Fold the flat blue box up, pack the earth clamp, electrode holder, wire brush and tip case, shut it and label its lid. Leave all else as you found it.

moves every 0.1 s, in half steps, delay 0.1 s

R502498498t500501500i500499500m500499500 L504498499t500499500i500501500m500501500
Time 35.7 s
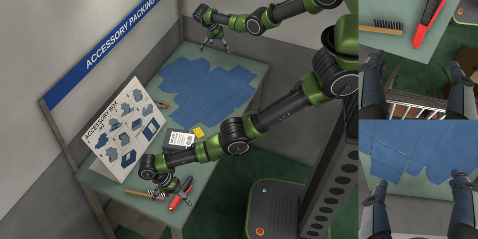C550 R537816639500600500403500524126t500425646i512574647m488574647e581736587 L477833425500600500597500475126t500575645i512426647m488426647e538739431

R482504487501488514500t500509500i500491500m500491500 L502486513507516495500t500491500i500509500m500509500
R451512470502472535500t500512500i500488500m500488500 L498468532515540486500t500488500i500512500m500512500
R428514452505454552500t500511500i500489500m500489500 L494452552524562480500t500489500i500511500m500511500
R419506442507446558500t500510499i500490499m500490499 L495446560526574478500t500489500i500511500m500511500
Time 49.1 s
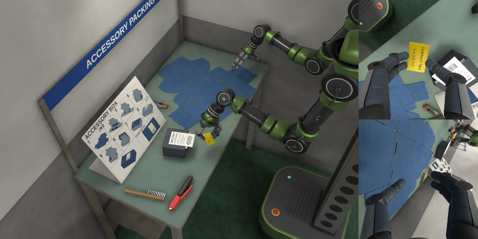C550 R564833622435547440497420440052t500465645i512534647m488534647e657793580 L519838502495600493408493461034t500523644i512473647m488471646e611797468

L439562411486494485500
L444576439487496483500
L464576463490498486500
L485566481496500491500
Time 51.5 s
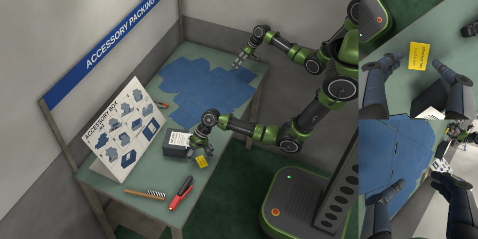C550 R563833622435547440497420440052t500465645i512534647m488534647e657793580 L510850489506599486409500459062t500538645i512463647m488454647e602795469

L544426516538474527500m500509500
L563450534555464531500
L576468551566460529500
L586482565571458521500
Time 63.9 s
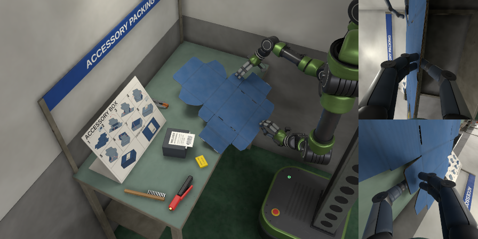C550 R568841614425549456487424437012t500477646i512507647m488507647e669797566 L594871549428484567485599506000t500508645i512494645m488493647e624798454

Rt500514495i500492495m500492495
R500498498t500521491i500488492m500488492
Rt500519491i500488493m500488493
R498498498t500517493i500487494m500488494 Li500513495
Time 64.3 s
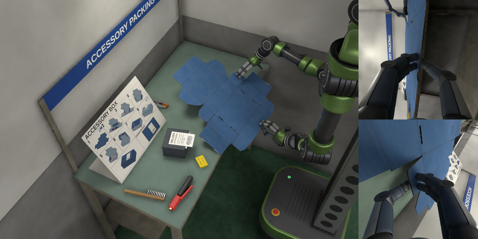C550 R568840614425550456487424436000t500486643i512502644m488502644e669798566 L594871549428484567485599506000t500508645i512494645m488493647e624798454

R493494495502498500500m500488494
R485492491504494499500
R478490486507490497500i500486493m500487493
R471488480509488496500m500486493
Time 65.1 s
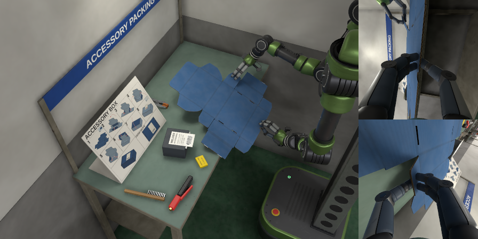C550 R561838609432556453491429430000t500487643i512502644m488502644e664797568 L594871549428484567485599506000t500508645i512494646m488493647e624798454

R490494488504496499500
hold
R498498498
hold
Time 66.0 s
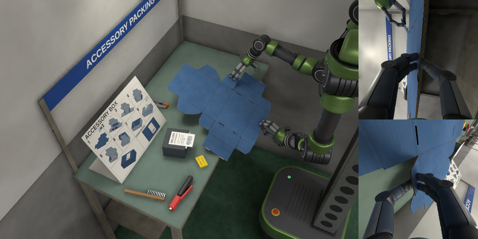C550 R559838607434559454489431428000t500487643i512502644m488502644e662796568 L594870549427485567486599506000t500508645i512494646m488493646e623798452

R471520493508506467500 L509464496489500482500
R471526493507506465500 L507460495490500480500
R473526493507504465500 L507462497489502482500
R479522492508500467500 L505468497491502484500
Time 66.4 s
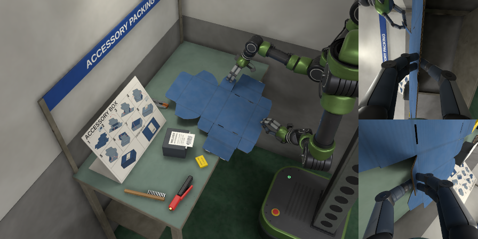C550 R554842606444572459475438425000t500487643i512502644m488502644e653794571 L595865548426497567496600500000t500508645i512493646m488494646e621797443

R485514491509498471500 L504472499494502487500
R492506486513496474500 L504480499496500491500i500514493m500520489
R500498480518494479500 L502484498497500493500
R507488471526494482500 L502488500497500493500
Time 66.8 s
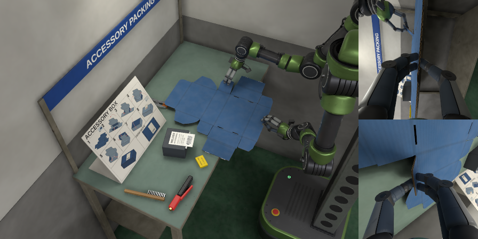C550 R552845605458583463466448421000t500487643i512502645m488501644e646791572 L595861548426506567504600496000t500508645i512493646m488494646e620796438

R517484463532498483500 L500490502498500491500
R527484452534506484500i500485492 L500490502494500489500
R535486445534514482500 L500488502492500486500
R541494443527526485500 L497486504492500486500
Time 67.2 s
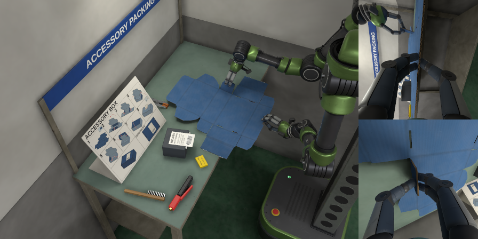C550 R554842599466592480462467414000t500488642i512502645m488502644e648793566 L596859548427512567510599493000t500508645i512494646m488494646e620795436

R547504442519534487500t500514494i500484490 L497484506493500484500
R549520444507540493500 L495484507491500484500
R548532450498544500500 L495484507491500484500
R540544459489542504500 L495486507492498486500
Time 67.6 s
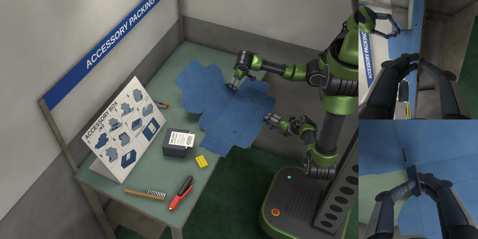C550 R561843591469595497443479420000t500488642i512503646m488502644e653795561 L596857548429522567519597487000t500508645i512494645m488494646e621795434

R533554467481538505500t500512495i500482489m500486492 L497488507494498487500
R520562479470530498500 L497492507
R508566487467522492500t500509498i500479487m500485492 L497496507497500495500
R501562496482514499500 L495498507498500498500
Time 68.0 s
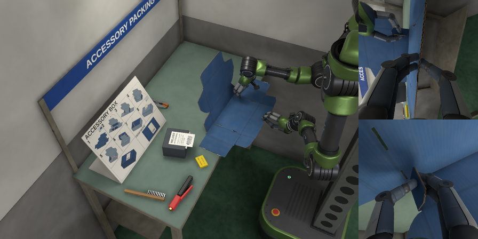C550 R565850586467594495428471437000t500491639i512505647m488502644e655795561 L596855548430529566525595484000t500508645i512494645m488494646e623795433

R498554498503506507500t500507499i500477485
R500546498510502510500t500512496i500483491m500487494
hold
hold
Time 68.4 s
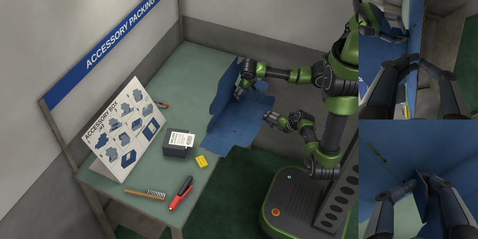C550 R566854585463593496426468440000t500492638i512506646m488503645e657796561 L595856548431530566526595484000t500508645i512494646m488494646e623795434

hold
hold
R498534498t500507499i500483492m500487493 L495490503496506499500t500484492i500510496m500515493
R498536498t500504501i500485493m500489494 L491482502492512499500t500494498i500504499m500505498
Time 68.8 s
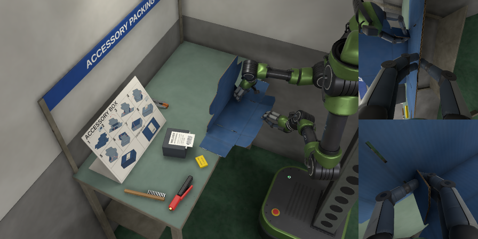C550 R566854585462593496427468440000t500494638i512507646m488504645e658796560 L595856548431530566526595484000t500508645i512494646m488494646e623795433

Rt500503502i500486494m500490495 L489474504488516498500t500501500i500499500m500499500
Rt500502502i500487495m500491496 L489474504488516498500t500502500i500498500m500497500
Rt500501502i500488496m500492497 L489474504488516498500t500502499i500496499m500496500
L489474506488516498500t500501499i500495500m500494500
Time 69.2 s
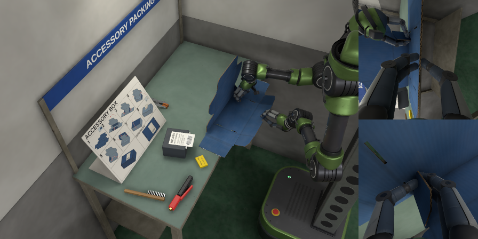C550 R566855585462593496427468440000t500492639i512507646m488504645e658796561 L594852549437535569525594475004t500514646i512493646m488493646e625794431

Rt500501502i500489496m500493497 L489472506491512496500t500508498i500487500m500487500
L488470508t500516498i500480501m500480501
L484468509494502497500t500516497
Ri500490497 L479466512494500497500t500511498
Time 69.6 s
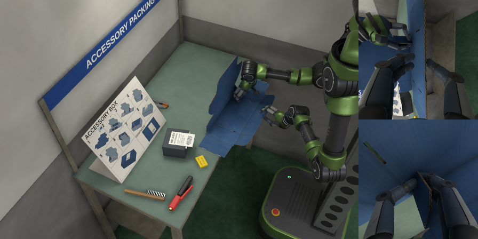C550 R565856585463593496427468440000t500490641i512507645m488503645e657796561 L593847550443540572525592469036t500531646i512478646m488478647e627794431

Rt500502500m500494498 L472462517493500495500i500495500m500495500
L467460522493500495500t500497499
L458462527493500495500t500493500
L451468532491500494500t500490500
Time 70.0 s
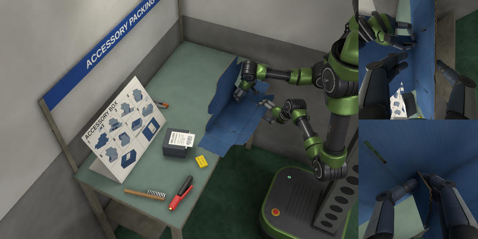C550 R565856585462593496427468440000t500490641i512507645m488503645e657796561 L589841552444545570528590465055t500542644i512470646m488471647e629795436

L444478536491500494500t500489500
L440488540491498492500t500489500
L440500540491498492500t500490500
L442510538491498494500
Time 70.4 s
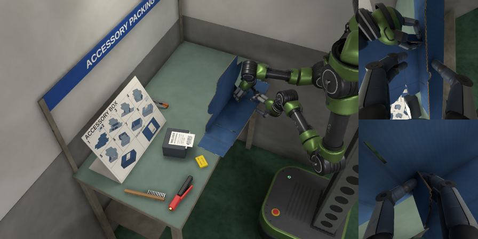C550 R565856585462593496427468440000t500490641i512507645m488503645e657796561 L580837557446551567532586461047t500534644i512470646m488470647e629797446

L449518535493500495500t500493500
L456522530493500497500
L465524524t500495500
L472522517
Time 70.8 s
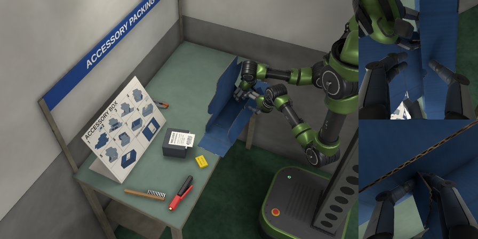C550 R565856585462593496427468440000t500490641i512507645m488503645e657796561 L572840562448555565535583457041t500529645i512470646m488470647e627798455

L482518511t500499501
R502526498 L491506502500500500500t500501501
L507482485500504500500t500502501
L519460461500508502500t500503501
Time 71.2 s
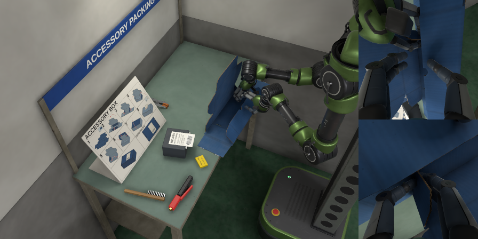C550 R565856585462593496427467440000t500490641i512507645m488503645e657796561 L571841563448556565535583456040t500527645i512470646m488470647e627798456

L519444430499518506500t500504501
L507440406498528510500
L471448391499540514500t500503500
L437460389501550518500t500501500
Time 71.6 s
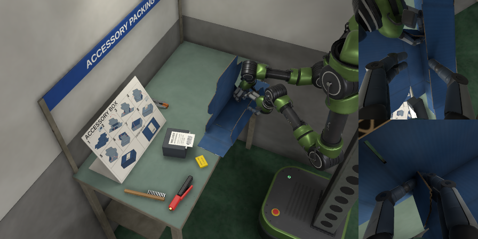C550 R565856585462593496427467440000t500490641i512507645m488503645e657796561 L573831552455555570527584452043t500530646i512470646m488470647e634797444

L408474391502556523500
L393484399503560525500
L386492403504560523500
L384496411506560523500
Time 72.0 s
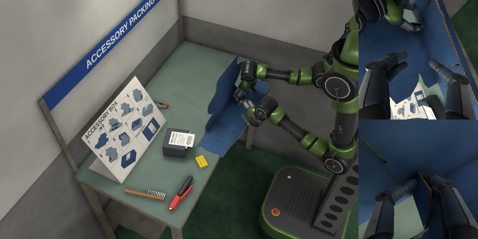C550 R565856585462593496427468440000t500490641i512507645m488503645e657796561 L559826533474549583499586449044t500531646i512470646m488470647e642796449

L394496434508560522500
L406496460510560522500
L421496489512560521500
L429496509515558519500
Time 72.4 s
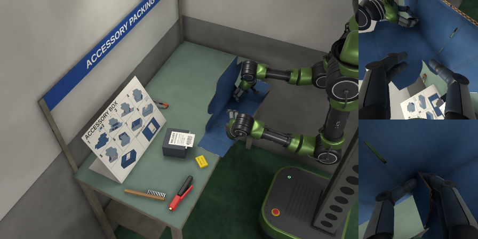C550 R565856585463593496427468440000t500490641i512507645m488503645e657796561 L542826522500542591471587459044t500531646i512470646m488470647e627798459

L435496522517558519500
R502526498502500500500 L433496530515556517500
R505526497511500506500 L417498543512544514500
R505524497522500512500 L402502557508530510500
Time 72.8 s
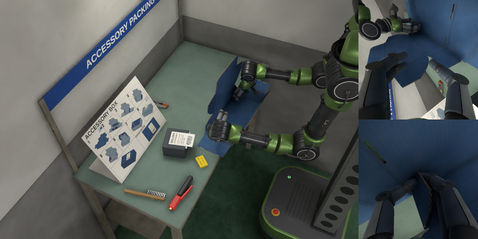C550 R565856585462592496427468440000t500490641i512507645m488503645e658796560 L531825526527535590451585481044t500531646i512470646m488470647e605796463

R505524495532500516500 L412518559508522512500
R507524495533500518500 L440536548512524514500
R507524497524498513500 L495560517516532521500
R506524499513498506500 L536572492520536526500
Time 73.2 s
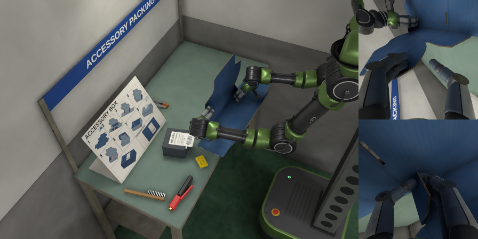C550 R565855585453587512430470435000t500488642i512506644m488502645e665798558 L517828534540532586443582496045t500531646i512470646m488469647e589791468

L544558484514528521500
L527532489
hold
hold
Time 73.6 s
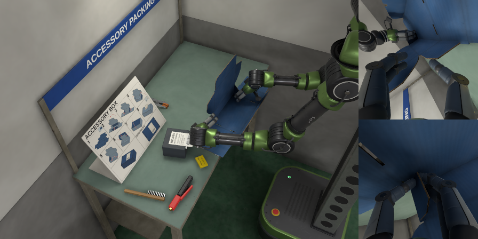C550 R565855584451586514431471434000t500488642i512506644m488502645e666798558 L523837532549530582435575511044t500531646i512470646m488470647e590791467

Lt500500499
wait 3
L501502504t500499500
hold
hold
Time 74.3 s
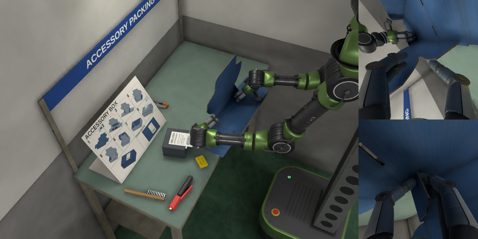C550 R565855584451586514431471434000t500488642i512506644m488502645e666798558 L523837532549530582435575511044t500531645i512470646m488470647e590792467

hold
Rt500507498i500490498m500494497 L507508507t500505501i500495500m500496500
Rt500514494i500484494m500488493 L512514512t500515500i500487500m500487500
Rt500515494i500483494 L522510514498504502500t500523500i500483500m500483500
Rm500488493 L532498512495508505500t500521499
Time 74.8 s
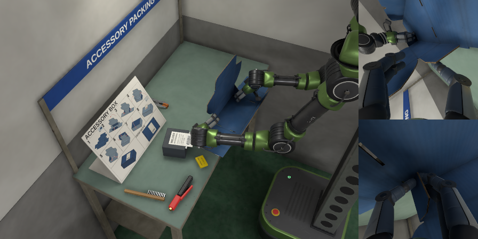C550 R565855584451586514431471434000t500489642i512506644m488501645e666798558 L525839533549530582435575511067t500544646i512460647m488460647e591792467

Rt500514493 L562494505488500512500t500508500i500492500
L591496503482490519500t500499500
L610500522477478524500t500495500
L607500546476474528500t500494500
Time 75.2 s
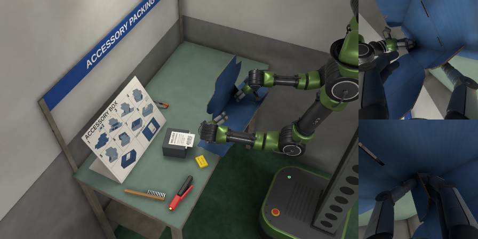C550 R565855584451586514431471434000t500489642i512506644m488501645e666798558 L538839535543543580428569501084t500553645i512452647m488453647e609797465

L585500569476474528500t500494500
L559502578481476525500t500494501
L530504577484480519500
L511506571487484516500
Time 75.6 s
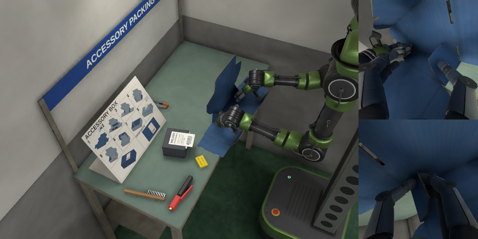C550 R565855584451586514431471434000t500489642i512506644m488501645e666798558 L549839547523558578419556482079t500548646i512452647m488453647e623798461

L496504564489486514500t500498500
L490504555489488514500
L491504539
L497500518497496504500t500501500
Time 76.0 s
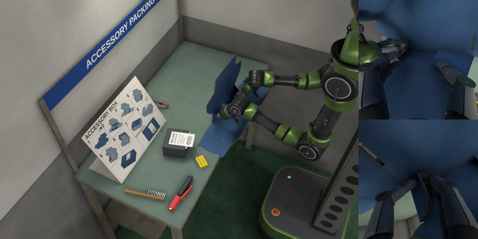C550 R565855584451586514431471434000t500489642i512506644m488501645e666798558 L548840556512565575417548472077t500546646i512452647m488453647e621798463

L510486481500494498500
L523472443503492494500t500502500
L530462392506486489500
R504524503500500498500 L530458351507484483500t500502500
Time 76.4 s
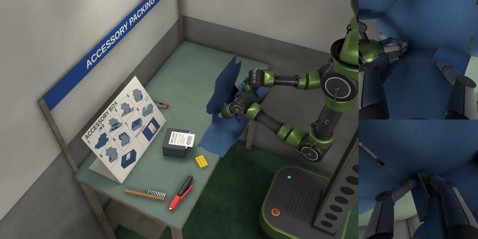C550 R565855584451586514431471434000t500489642i512506644m488501645e666798558 L551836548510564576420550469078t500548646i512452647m488453647e627798458

R503526505491500492500 L526460326504480478500
R503526505479500484500 L526468318498482475500
R501528506471500478500 L541486325487484469500
R501528506468498478500 L557504346478488463500
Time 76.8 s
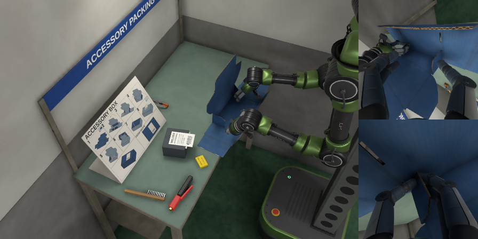C550 R565855585456590505429469437000t500490641i512506645m488501644e662797559 L556831517510562578431561460079t500549646i512452647m488453647e643796453

R503528505477498483500 L570530409474494465500
L569548480473498469500
L545550541480502478500
L515540570486502487500
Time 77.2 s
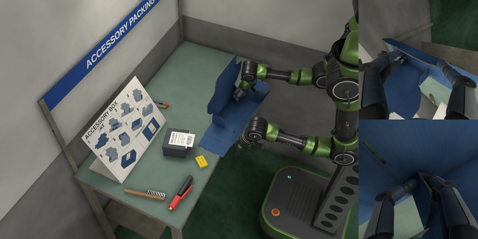C550 R565856585462592496427467440000t500491640i512507645m488502645e657796561 L568837509520569569445566450079t500549646i512452647m488453647e647795452

L481520572498502502500
L460506564508502514500
L455494565516502525500
L464488573518502532500
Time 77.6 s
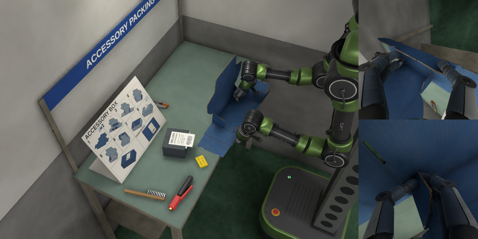C550 R565856585462592496427467440000t500491640i512507645m488502645e658796561 L563839520518569570441564451080t500549646i512452647m488453647e641797452

L491490582520506534500
L517492583521512530500
L546496570520524524500
L566498551517534517500t500498500
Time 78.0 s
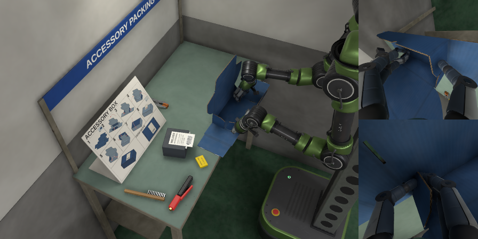C550 R565856585462592496427467440000t500491640i512507645m488502645e658796561 L564837533510564577427557463081t500551646i512452647m488453647e641796448

L574506526513536508500
L570510509510530502500t500497500
L551510501509518498500
L522502500
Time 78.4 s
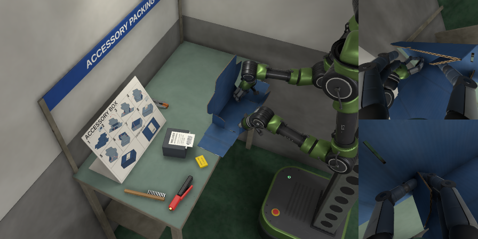C550 R565856585462592496427467440000t500491640i512507645m488502645e658796561 L576838537522559578419556480080t500549645i512452647m488453647e645795443

L479472506501494496500
L438442507495480493500
L408426479492464476500
L399432443492450458500t500500499
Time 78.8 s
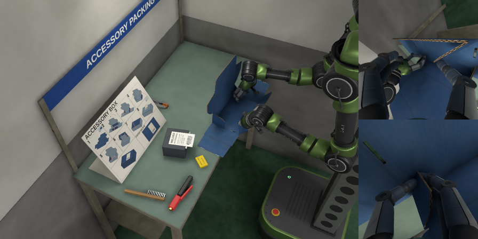C550 R565856585462592496427467440000t500491640i512507645m488502645e658796561 L569831536518559579424560473079t500548646i512452647m488453647e642796448

L406450413495444440500t500501500
L423468402501442431500
L439488401506444426500
L451504403510446425500
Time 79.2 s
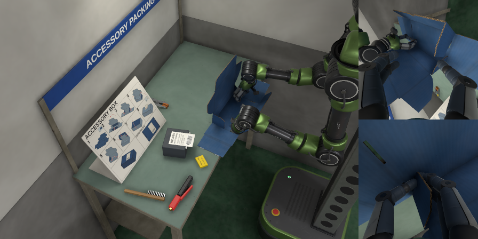C550 R565856585462592496427467440000t500491640i512507645m488502645e658796561 L555824520511553584464581454080t500549645i512452647m488453647e635798457

L468526411521446429500
L486550420532444435500
L505572432542442441500
L515586440545440443500
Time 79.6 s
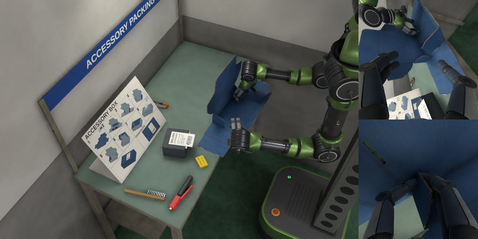C550 R565856585462592496427467440000t500491640i512507645m488502644e658796560 L551830506500534594514593466080t500549645i512452647m488453647e635798460

L520592445547440446500
L522594447545438445500
L521594455543438445500
L518598467541436443500
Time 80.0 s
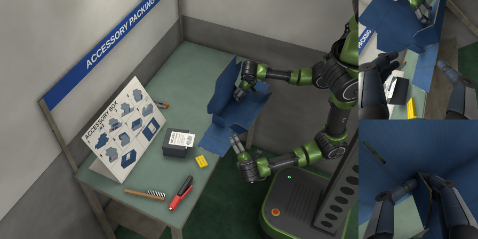C550 R565856585462592496427467440000t500491640i512507645m488502645e658796561 L554845496472511595550587505080t500549646i512452647m488453647e640797464

L512602490544440439500
L506608513548444438500
L500612531552444439500
L497608538549446442500
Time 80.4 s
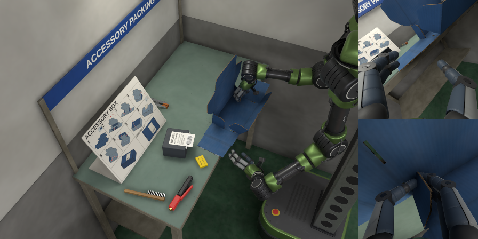C550 R565856585462592496427467440000t500491640i512507645m488502645e658796561 L555863496442500581567557548080t500549646i512452647m488453647e637797464

L501578529534462458500
L501542516
L499514506503494493500
hold
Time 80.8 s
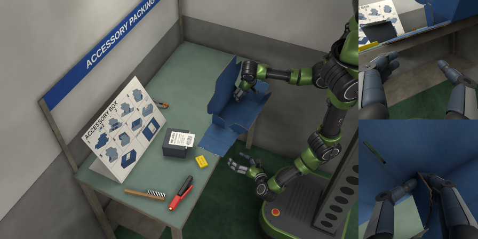C550 R565856585462592496427467440000t500491640i512507645m488502645e658796561 L554873499429500570566536567080t500549646i512452647m488453647e632798462

hold
hold
L486504534494492501500
L474508562489484502500
L471512570487480504500
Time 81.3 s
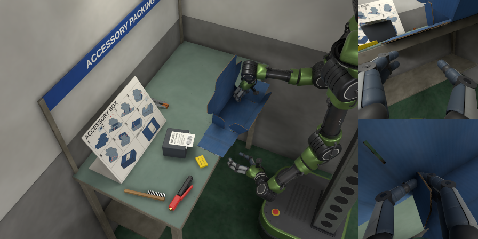C550 R565856585462592496427467440000t500491640i512507645m488502645e658796561 L553873502427501569564537567080t500549646i512452647m488453647e634798461

L478508553489482502500
L484496530494488501500
L494478513496496501500
L500450500495512503500
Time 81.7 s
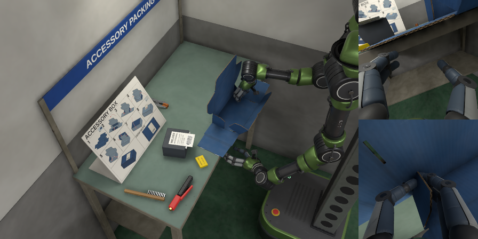C550 R565856585462592496427467440000t500491640i512507645m488502645e658796561 L549874510421503561557541571080t500549646i512452647m488453647e637798458

L505426495493530505500
L507412495491546506500
L508410501488554508500
L508416512486556510500m500499500
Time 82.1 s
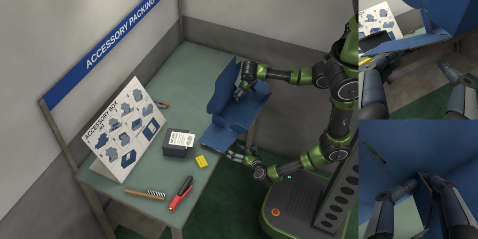C550 R565856585462592496427467440000t500491640i512507645m488502645e657796561 L550861509433504574567546558079t500549646i512453647m488453647e642797460

L511426518479554512500
L512438523470546509500
L514448523461536503500i500498500
L516456521452524497500
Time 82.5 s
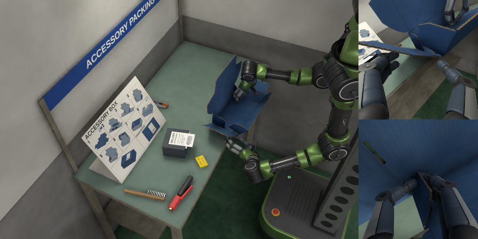C550 R565856585462592496427467440000t500491640i512507645m488502645e658796561 L553849512457513590578555529079t500549646i512453647m488452647e642797460

L517462519446516494500
L517466519442510493500
L515466519443508491500
L515468519441508491500
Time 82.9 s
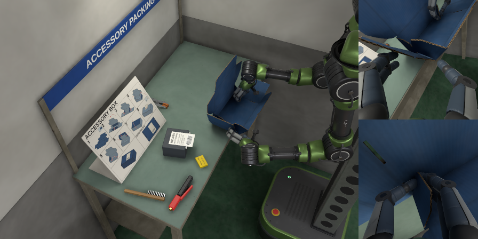C550 R565856585462592496427467440000t500491640i512507645m488502645e657796561 L556843515467543584582557503080t500549646i512452647m488452647e644796457

L516472523442508495500
L524478535447506511500
L530484546456506528500
L522492559462512538500
